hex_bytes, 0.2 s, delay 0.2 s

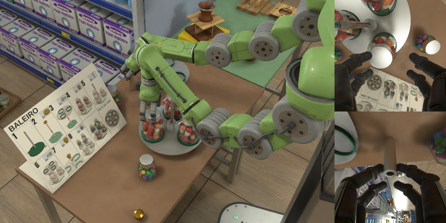R -169 1100 1259, -38 87 33, -66 0 -75, 19, tips 18 -18 147, 18 18 147, -18 14 146, -18 -14 146. L -56 987 918, -1 100 1, -16 1 -99, 65, tips 18 41 147, 18 -40 147, -18 -41 147, -18 41 147. Base. Camera 1197, 0 73 68, 100 0 0

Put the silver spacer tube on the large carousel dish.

7CF805793800800800FB98008197FD8007F07FC8007F380F80080780C774A848C27EE7F54BE795800800800800800800800800800800800800800800800
